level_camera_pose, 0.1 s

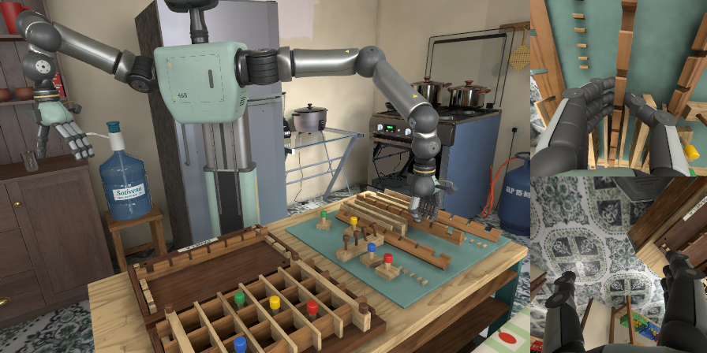R -589 193 887, 0 100 0, 97 0 -23, 126, tips 0 -75 145, 23 74 147, 0 74 147, -23 74 147. L 464 475 921, 5 100 2, -86 5 -51, 8, tips 0 14 144, 23 -11 146, 0 -12 146, -23 -12 146. Base. Camera 542, -2 32 95, 100 6 0
R353548472500600500597500477126t500500500i500500500m500500500r500500500 L616619480505600502414505449008t500500500i500500500m500500500r500500500 B500500500

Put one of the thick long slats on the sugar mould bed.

L615609480504600502414505449000t500477487i500513495m500513495r500512494
